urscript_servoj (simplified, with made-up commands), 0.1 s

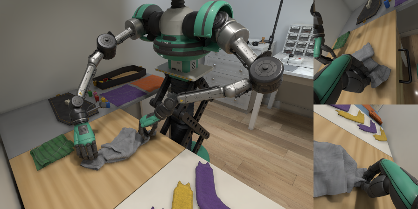R joints 82 3 -128 38 -18 34 106, 592 28 792, 3 5 -100, 32 95 5, 2, tips 16 41 123, 21 58 125, 4 58 125, -13 54 121, -28 56 110. L joints 47 62 -85 120 41 -32 15, 349 101 790, 2 -3 -100, -57 82 -4, 0, tips 15 -43 122, 21 -57 125, 4 -55 124, -12 -52 122, -28 -54 109. Torso joints 302. Base. Camera 772 616 1330, -59 -63 -50, -71 70 -5
right: servoj([1.4310, 0.0490, -2.2292, 0.6588, -0.3202, 0.5883, 1.8460])
right: rq_move(251)
right: set_thumb([0.016, 0.041, 0.123])
right: set_index([0.021, 0.058, 0.125])
right: set_middle([0.004, 0.058, 0.125])
right: set_ring([-0.013, 0.054, 0.121])
right: set_little([-0.028, 0.056, 0.110])
left: servoj([0.8169, 1.0778, -1.4759, 2.0963, 0.7182, -0.5670, 0.2685])
left: rq_move(255)
left: set_thumb([0.015, -0.043, 0.122])
left: set_index([0.021, -0.057, 0.125])
left: set_middle([0.004, -0.055, 0.124])
left: set_ring([-0.012, -0.052, 0.122])
left: set_little([-0.028, -0.054, 0.109])
set_torso([0.302])
set_base([0.000, 0.000, 0.0000])

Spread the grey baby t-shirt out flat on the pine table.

right: servoj([1.4798, 0.0996, -2.2192, 0.7642, -0.3399, 0.5487, 1.8897])
right: rq_move(255)
right: set_thumb([0.017, 0.054, 0.118])
right: set_index([0.021, 0.051, 0.123])
right: set_middle([0.004, 0.054, 0.123])
right: set_ring([-0.013, 0.053, 0.121])
left: servoj([0.8335, 1.1035, -1.4652, 2.1318, 0.7405, -0.5753, 0.2644])
left: set_thumb([0.017, -0.053, 0.118])
left: set_index([0.020, -0.050, 0.123])
left: set_middle([0.004, -0.054, 0.123])
set_torso([0.303])
set_base([0.000, 0.000, -0.0001])
